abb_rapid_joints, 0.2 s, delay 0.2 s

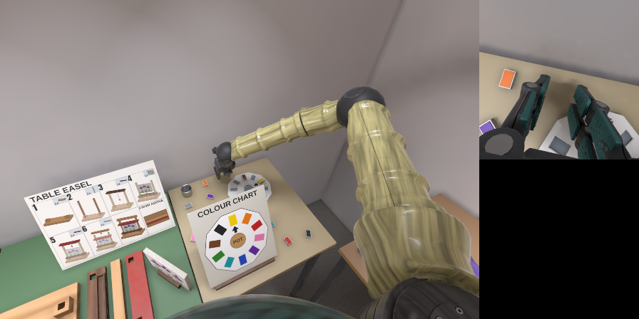R joints 91 40 54 92 59 44 74, 851 -254 68, 42 -2 -91, -4 -100 1, 38. Torso joints 807. Base. Camera 126 -33 879, 66 -28 -69, -39 -92 0
MoveAbsJ [90.5,40.4,54.3,92.4,58.8,44.0,74.3], vmax, fine, tool0;
g_MoveTo 37.9;
Set_torso [806.5];
Set_base [0.0,0.0,0.0];

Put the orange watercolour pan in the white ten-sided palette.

MoveAbsJ [87.9,33.5,56.5,89.5,57.4,45.6,77.9], vmax, fine, tool0;
Set_base [0.1,0.0,0.0];
